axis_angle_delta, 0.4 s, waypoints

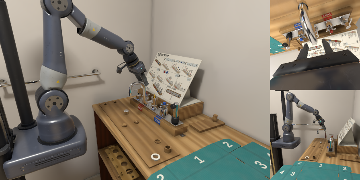R 532 38 235, 49 2 -87, -4 100 0, 50. Base. Camera 51 -730 510, 46 82 -34, 87 -49 -1

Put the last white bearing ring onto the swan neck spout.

position: -5.3 -3.8 4.8; rotation: 0.04 1.00 0.01 2.9
base: 0.0 0.0 0.0
